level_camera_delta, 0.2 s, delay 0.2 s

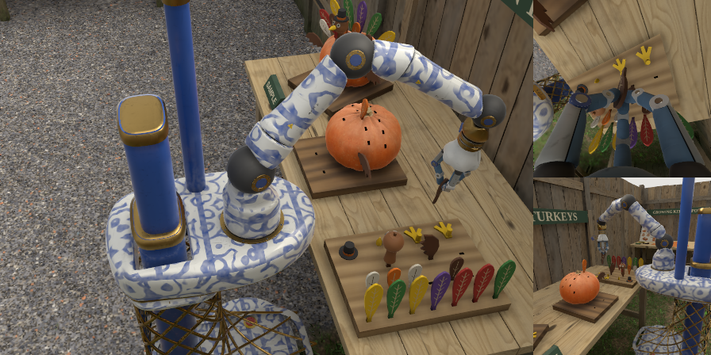R 455 987 1049, -13 98 12, 71 18 -68, 1, tips 0 -11 145, 5 5 143, -5 5 144. Base. Camera 1230, 0 68 73, 100 0 0

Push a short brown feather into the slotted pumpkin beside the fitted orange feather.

R466480551513469494517t500521487i478485481m523484480 B500500500
